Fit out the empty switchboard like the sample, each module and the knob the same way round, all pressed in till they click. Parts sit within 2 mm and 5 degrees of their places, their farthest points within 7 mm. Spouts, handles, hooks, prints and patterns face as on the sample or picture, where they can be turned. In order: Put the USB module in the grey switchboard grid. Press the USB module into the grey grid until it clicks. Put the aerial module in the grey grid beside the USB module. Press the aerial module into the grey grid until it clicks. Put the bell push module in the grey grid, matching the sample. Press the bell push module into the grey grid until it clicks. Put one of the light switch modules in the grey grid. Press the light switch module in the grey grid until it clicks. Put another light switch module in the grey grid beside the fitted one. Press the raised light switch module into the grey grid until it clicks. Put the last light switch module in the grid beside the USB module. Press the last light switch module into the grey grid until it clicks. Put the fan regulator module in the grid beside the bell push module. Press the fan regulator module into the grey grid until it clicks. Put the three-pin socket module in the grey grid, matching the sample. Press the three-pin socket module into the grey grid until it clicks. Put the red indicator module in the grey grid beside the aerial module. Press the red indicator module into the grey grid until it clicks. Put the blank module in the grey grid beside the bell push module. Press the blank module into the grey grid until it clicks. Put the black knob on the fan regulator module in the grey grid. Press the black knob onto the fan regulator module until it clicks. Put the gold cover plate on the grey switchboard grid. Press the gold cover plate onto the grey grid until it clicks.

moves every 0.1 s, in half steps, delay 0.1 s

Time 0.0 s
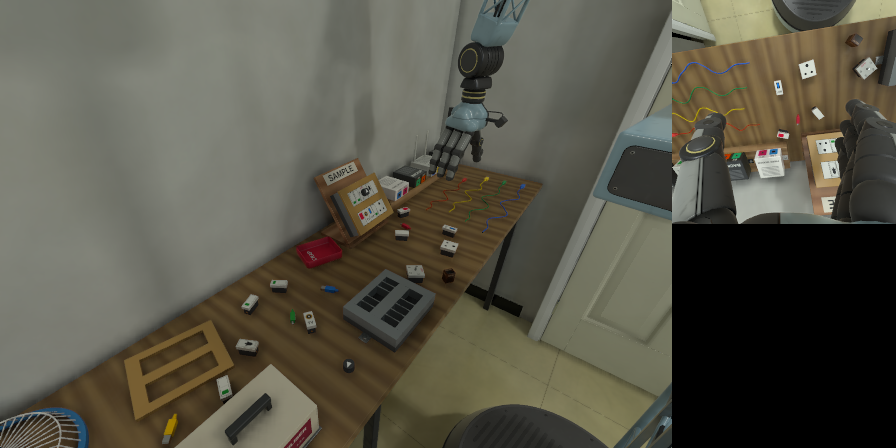C532 R593591481500600500421500439152t500408676i530590678m500590678r470590678e613416439

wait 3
R500498500e503502494
Re504504490
Re507506487
Re507506487
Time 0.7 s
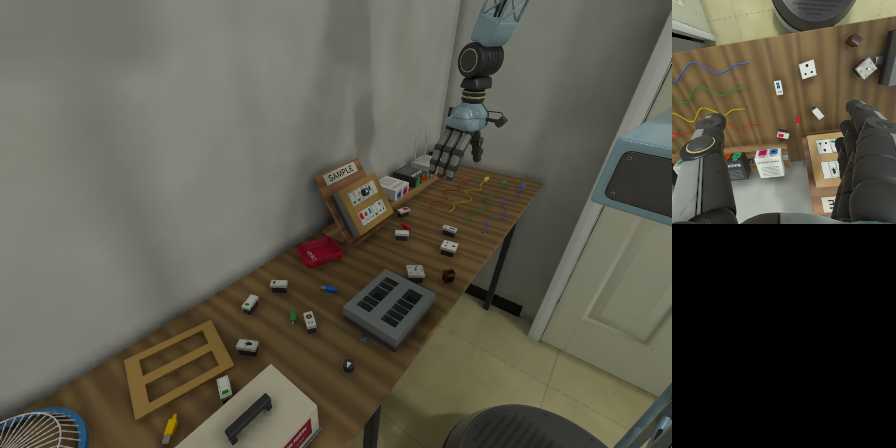C532 R593591481500600500421500439152t500408676i530590678m500590678r470590678e614416438

Re507506484
Re508508483
Re509510481
Re511512477
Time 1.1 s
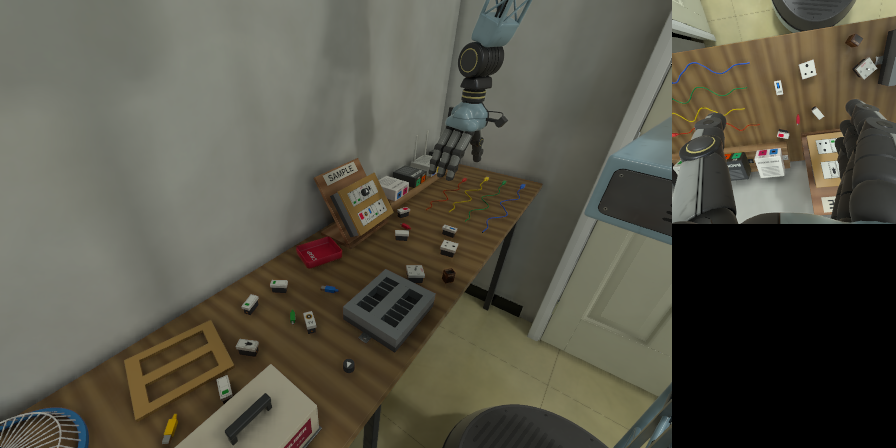C532 R593591481500600500421500439152t500408676i530590678m500590678r470590678e615418435

Re510514474
Re510514474
R500498500e512514473
Re512516473
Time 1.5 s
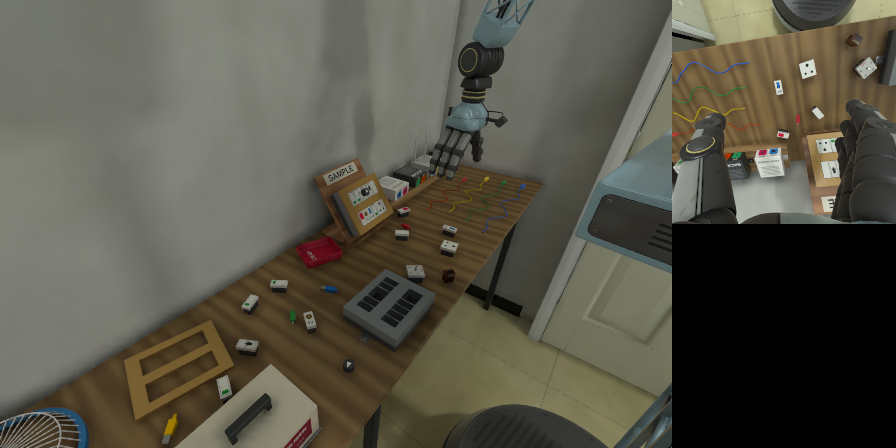C532 R593591481500600501421500439152t500408676i530590678m500590678r470590678e617420430

Re512518473
Re512518473
Re512520473
Re512520473
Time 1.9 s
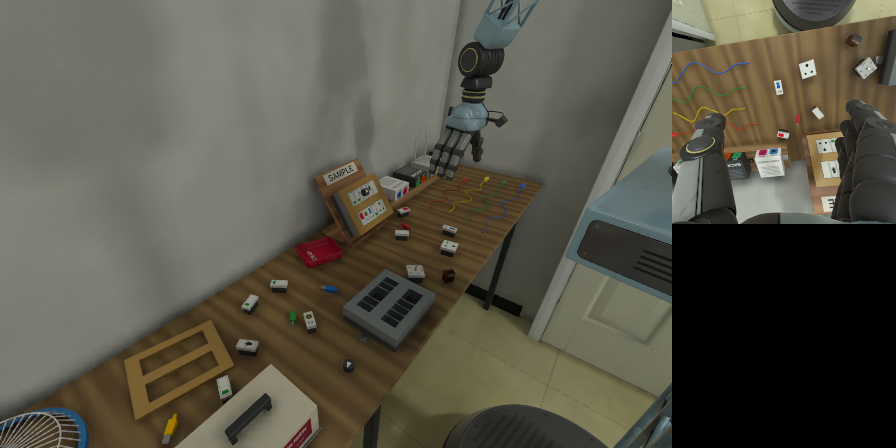C532 R593591481500600501421500439152t500408676i530590678m500590678r470590678e620424424

Re510520471
Re510522471
Re510524471
Re510524471
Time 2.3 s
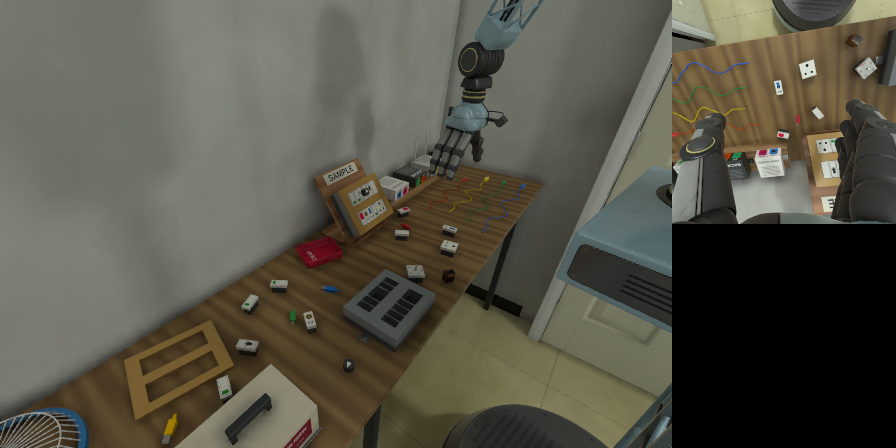C532 R593591481500600500421500439152t500408676i530590678m500590678r470590678e622428418

R500500500e509524473
Re509524473
Re509526473
Re509528473
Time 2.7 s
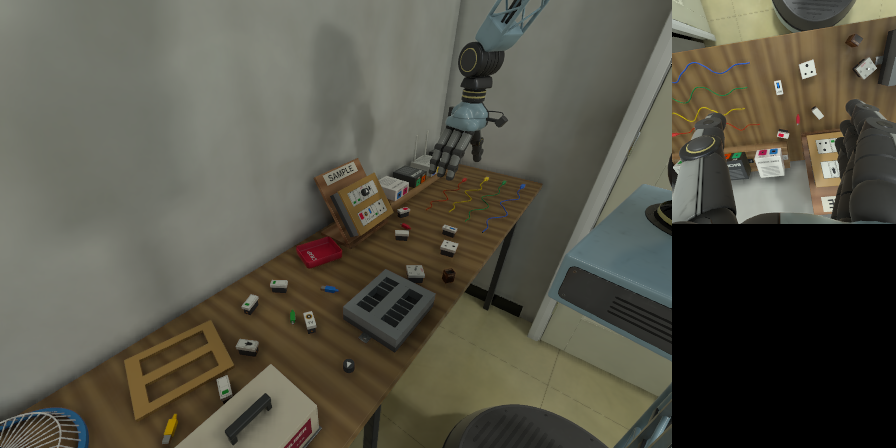C532 R593591481500600501421500439152t500408676i530590678m500590678r470590678e624433412

Re509528473
R500502500e506524479
Re505520483
Re504516487
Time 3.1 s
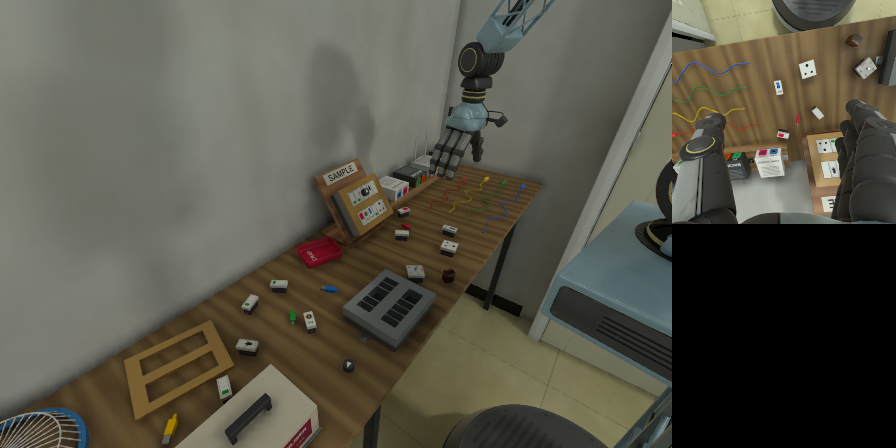C532 R593591481500600501421500439152t500408676i530590678m500590678r470590678e626439406

Re502514489
hold
Re503508494
R500502500
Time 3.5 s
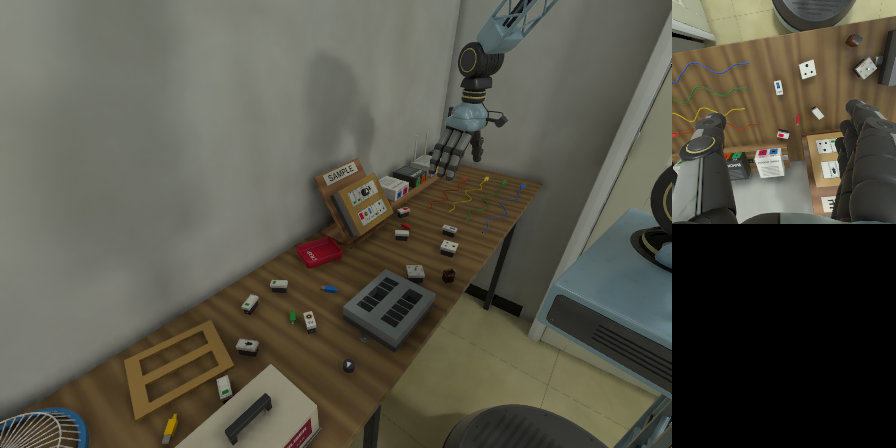C532 R593591481500600500421500439152t500408676i530590678m500590678r470590678e627442404

hold
hold
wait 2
Ri500507497r500507497
Ri500517491r500517491
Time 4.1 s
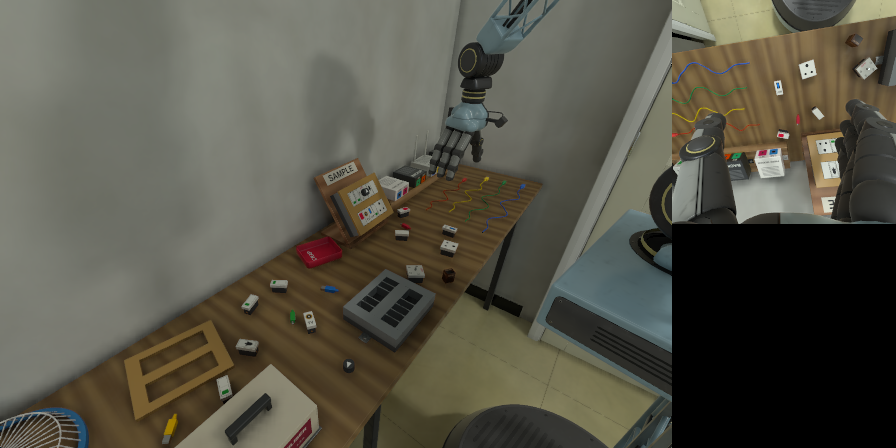C532 R593591481500600500421500439152t500408676i530590678m500590678r470590678e627442403

Ri500523487r500523487
Ri500522486r500522486
Ri500515489r500515489
Ri500511492r500511492
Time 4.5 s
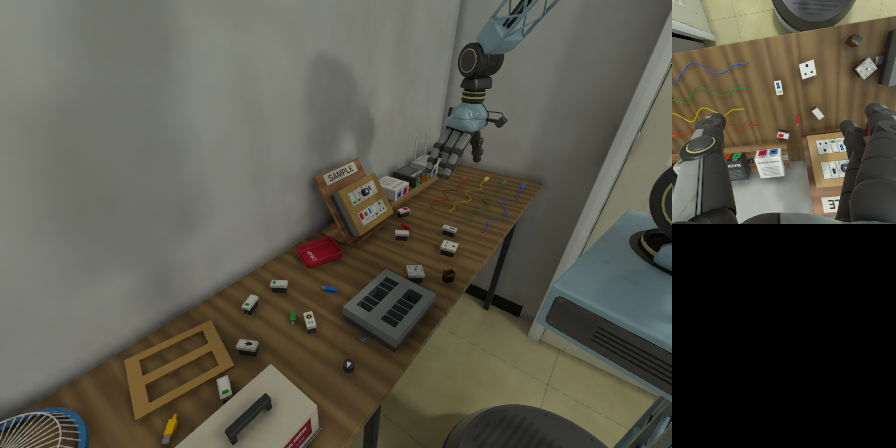C532 R593591481500600500421500439152t500407676i530613666m500590678r470613666e627442403

hold
Ri500504497r500504497
R500500500500502500500t500502500m500498500
R501500501500514500500t500506500m500495500
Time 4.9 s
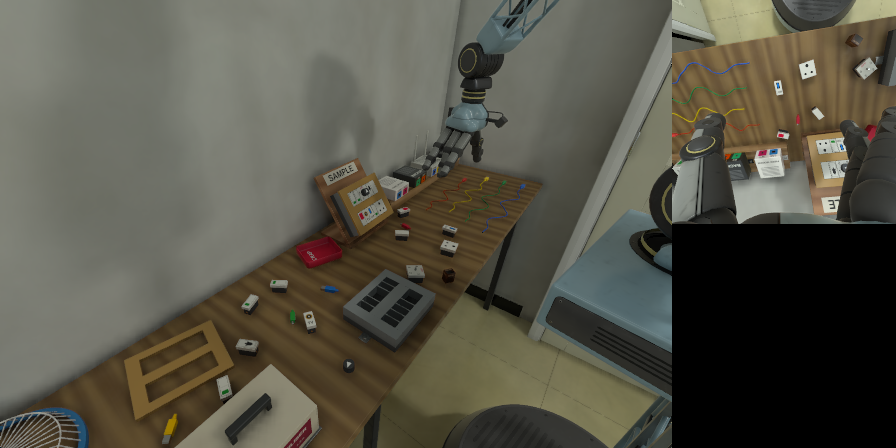C532 R593591481500600500421500439152t500407676i530624657m500590678r470624657e627442403

R501500501500526500500t500508500m500492500
R501500501500536500500t500510500m500491500
R503500503500546500500t500510499m500490499
R504500504500560500500t500509499m500490499
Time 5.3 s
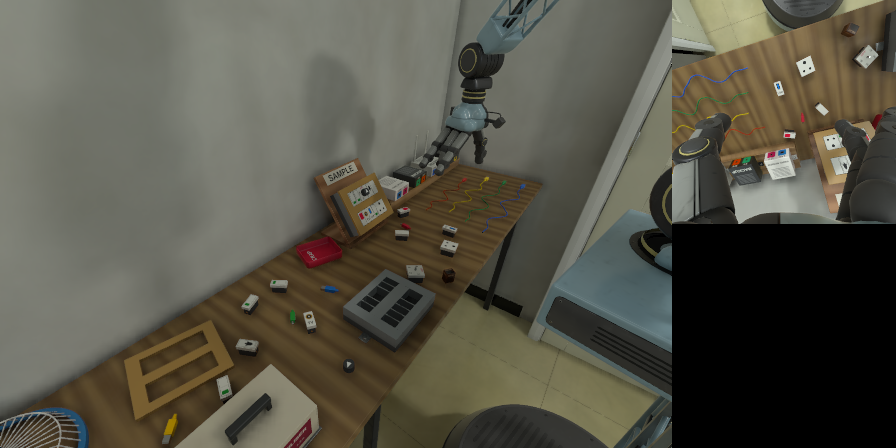C532 R593591481500600500412500453142t500416676i530625657m500581679r470625657e626442403

R504500504500572500500t500507500m500490500
R504500504500576500500t500506500m500490500
R504500504500578500500t500506500m500489500
R506500505500580500500t500507500m500489500
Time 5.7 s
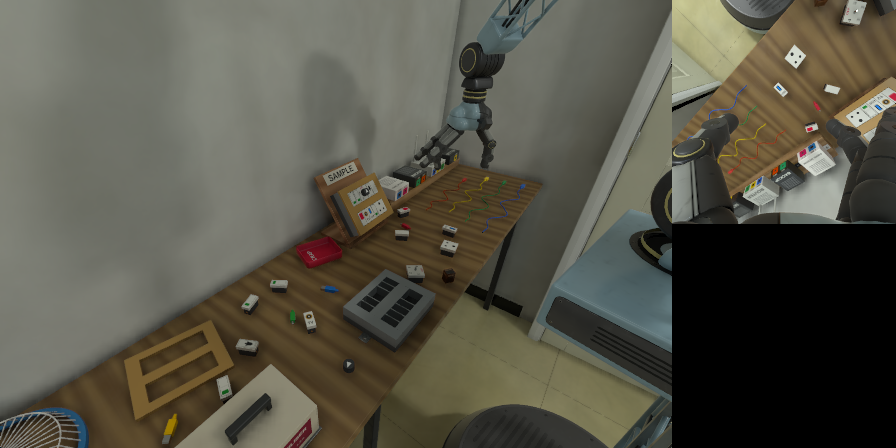C532 R594591482500600500400500500119t500426676i530625657m500568678r470625657e623442402

R506506505500578500500t500508500m500489500
R504526504500566500500t500508499m500489500
R503546503500550500500t500509500m500489500
R503560503500526500500t500509500m500489500
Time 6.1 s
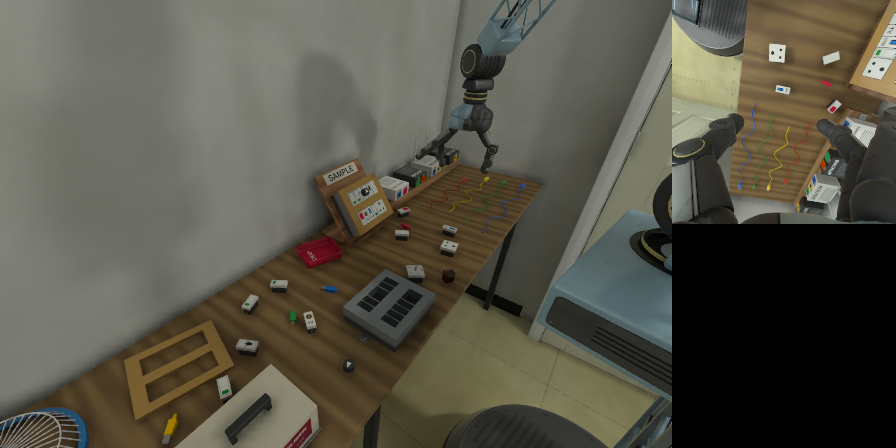C532 R595593483500600500415499553097t500434676i530625657m500554678r470625657e618443403

R501566501500508500500t500509500m500488500
R501570501t500509500m500495500
R501570501t500509500m500495500
R501570501t500509500
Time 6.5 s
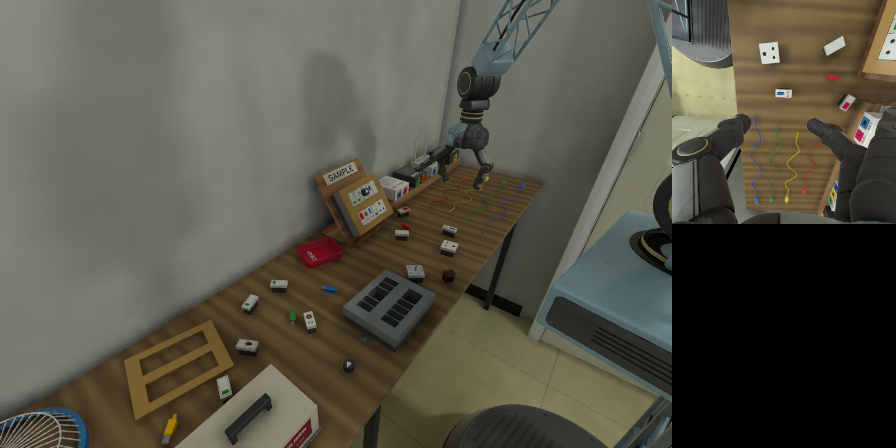C532 R596607484500600500422500563075t500444676i530625657m500542678r470625657e614449412

R503568500t500510500
R503568500t500501500m500498500
R500568500t500508499i500498502m500486498r500498502
R500568500t500502500i500500499m500501500r500500499
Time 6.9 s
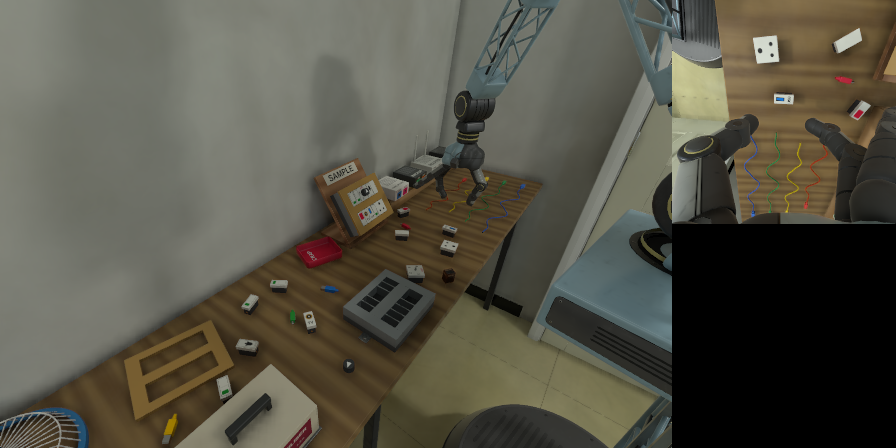C532 R596622484500600500422500563063t500453676i530625657m500539678r470625657e611456422

R501562501t500505500m500503500
R501546501i500502498r500502498
R500528500i500505496r500505496
R500512500
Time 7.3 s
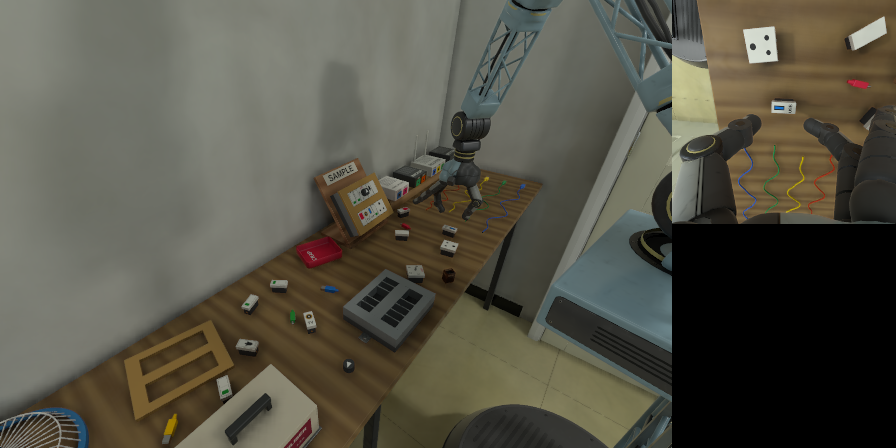C532 R596635484500600500422500563058t500457676i530621661m500538678r470621661e609464430

Ri500503497r500503497
hold
hold
R500508500
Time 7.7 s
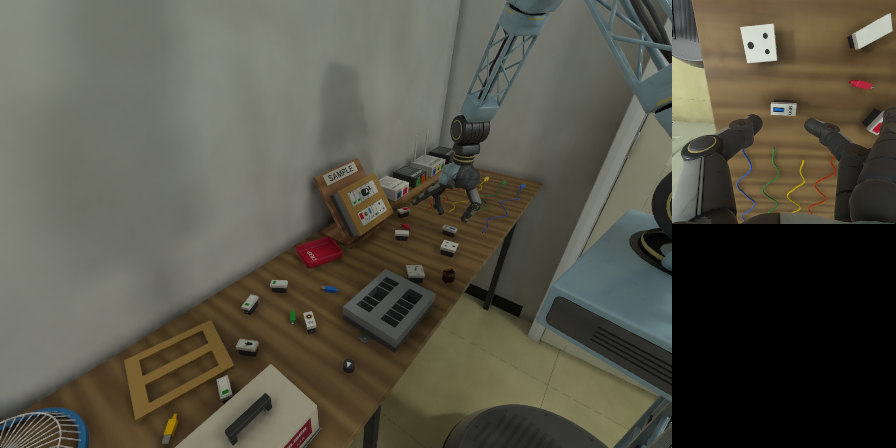C532 R596636484500600500422500563057t500458676i530625657m500539678r470625657e609464431

R500518500
R501534499
R501542499t500502500m500499500
R500544497i500499501m500498500r500499501
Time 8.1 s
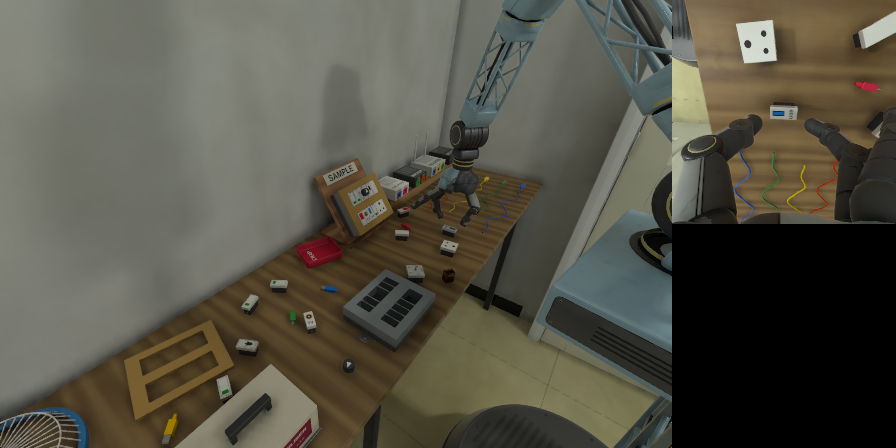C532 R596641484500600500422500563057t500458676i530625657m500539678r470625657e609467434

R499538501t500505499i500496504m500493499r500496504
R500530500t500503500i500500501m500498500r500500501
R500522500t500505500m500496501r500501499
R500512500t500505500m500497501
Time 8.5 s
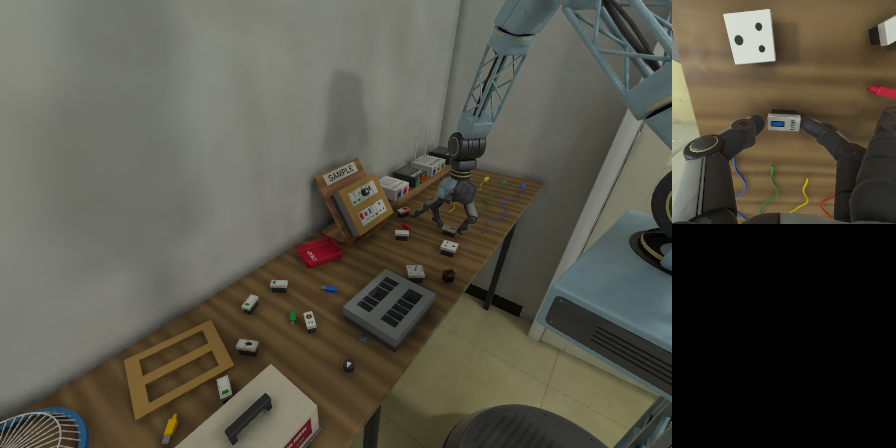C532 R596649484500600500422500563050t500462676i530624658m500535677r470624658e607473439

Rt500501500m500500501
Rt500504499i500500499m500494498r500501499
Rt500501500i500502498m500498500r500502498
Rt500502500i500502498m500496499
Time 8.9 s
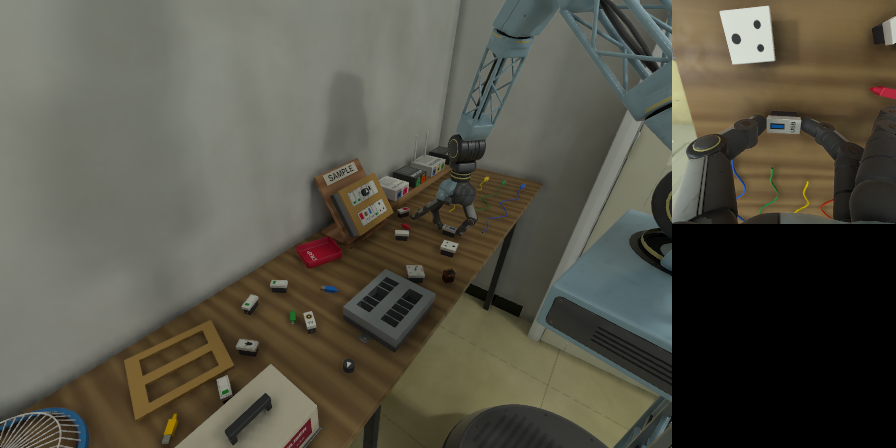C532 R596650484500600500422500563043t500465675i530621660m500532678r470622659e607474440

Rt500505499i500501499m500492498r500500499
R500498500t500509498i500496503m500486496r500496503
R500490500i500493506m500486496r500493506
R499476499t500510498i500493505r500494505
